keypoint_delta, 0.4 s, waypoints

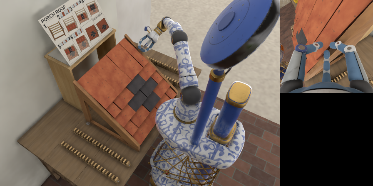R -1 1121 1314, -69 53 -50, -10 61 79, 21, tips 0 -19 146, 15 11 146, -15 10 145. Base. Camera 2173, -1 78 63, 100 1 0

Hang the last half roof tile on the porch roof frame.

R534464494503478472496522529t500481501i518508500m482509501
